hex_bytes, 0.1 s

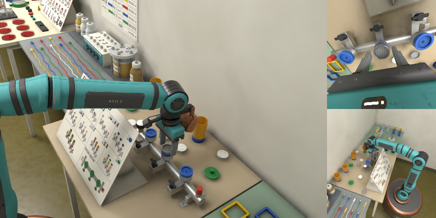R 58 783 801, -1 100 -1, -56 0 83, 58. Base. Camera 901, 3 61 80, 100 -5 0

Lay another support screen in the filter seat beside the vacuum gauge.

79F83479E800800800787800800800
